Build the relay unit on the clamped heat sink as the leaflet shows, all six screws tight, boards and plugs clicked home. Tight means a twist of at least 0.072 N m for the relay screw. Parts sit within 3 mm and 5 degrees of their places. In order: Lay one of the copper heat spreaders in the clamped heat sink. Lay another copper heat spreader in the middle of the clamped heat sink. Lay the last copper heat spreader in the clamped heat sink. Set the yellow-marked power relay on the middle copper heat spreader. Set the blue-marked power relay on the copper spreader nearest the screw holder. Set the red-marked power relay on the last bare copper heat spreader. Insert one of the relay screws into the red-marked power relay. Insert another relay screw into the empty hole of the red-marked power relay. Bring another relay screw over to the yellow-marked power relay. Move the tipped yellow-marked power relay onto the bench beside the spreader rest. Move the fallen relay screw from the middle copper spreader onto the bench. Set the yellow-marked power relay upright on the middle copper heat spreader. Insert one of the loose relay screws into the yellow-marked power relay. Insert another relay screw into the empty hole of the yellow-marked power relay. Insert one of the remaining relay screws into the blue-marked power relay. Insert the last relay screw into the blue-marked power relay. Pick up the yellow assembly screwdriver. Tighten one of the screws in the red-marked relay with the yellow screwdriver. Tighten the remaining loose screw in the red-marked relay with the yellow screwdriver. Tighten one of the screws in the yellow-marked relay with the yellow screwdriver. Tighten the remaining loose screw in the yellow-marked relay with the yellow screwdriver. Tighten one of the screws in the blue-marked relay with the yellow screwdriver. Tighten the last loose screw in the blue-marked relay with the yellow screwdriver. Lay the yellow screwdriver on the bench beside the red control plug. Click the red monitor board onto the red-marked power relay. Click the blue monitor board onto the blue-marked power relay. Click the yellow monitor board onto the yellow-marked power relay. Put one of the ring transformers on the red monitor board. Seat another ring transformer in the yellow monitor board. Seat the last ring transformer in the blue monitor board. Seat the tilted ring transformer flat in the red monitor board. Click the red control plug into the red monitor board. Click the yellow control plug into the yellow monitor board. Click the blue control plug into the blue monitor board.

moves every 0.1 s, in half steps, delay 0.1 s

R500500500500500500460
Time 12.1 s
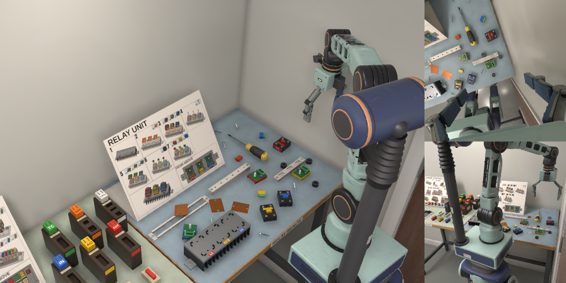C540 R602773609500600500578500562138e606683524

R487506495498502498460
R464516487497506495460
R437526478495510493460
R420534470495514493460
R411540466493516493460
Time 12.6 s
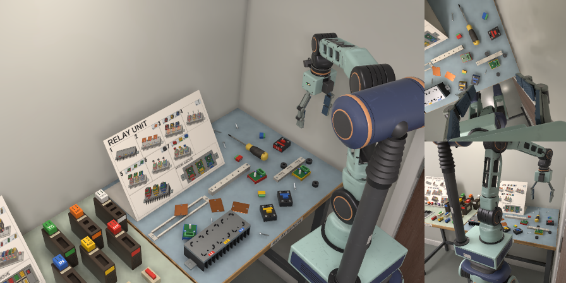C540 R593777605504600497582498557099e605683524

R407542466491516492464
R405542465491516492500
R407540466491514492500
R405540465491514492500
R405542465491516492500
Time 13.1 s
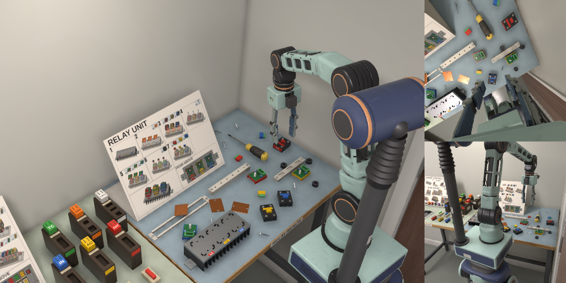C540 R568788596511599489589495545056e595686529

R405542465491516494500
R405542465491516494500
R407542466491516494500
R407542466489516494500
R407540466489514496500
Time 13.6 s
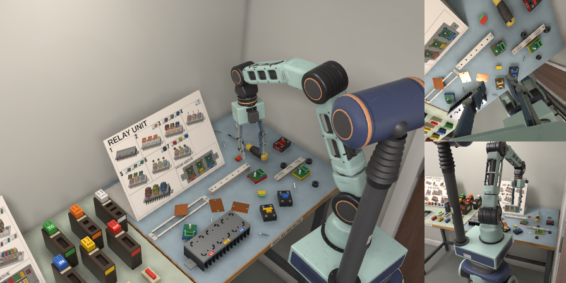C540 R542799586516596478594491532056e579693537

R407540466491514496500
R407540464491514496500
R405542463491516496500
R407542466491516496500
R407542466488514498500
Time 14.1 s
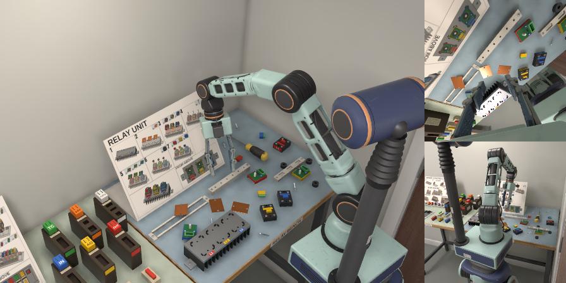C540 R517810576518593467597488519056e562705544

R405542465488514498500
R407542466490516498500
R409542464490514498500
R413542467490514498500
R430544470492512500500
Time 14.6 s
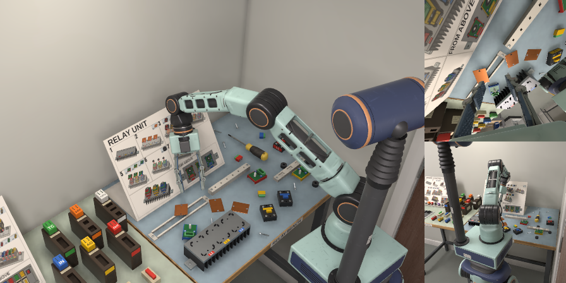C540 R491821566517588455599485508056e546724549

R458542476494508501500
R480528486
hold
R500500500
hold
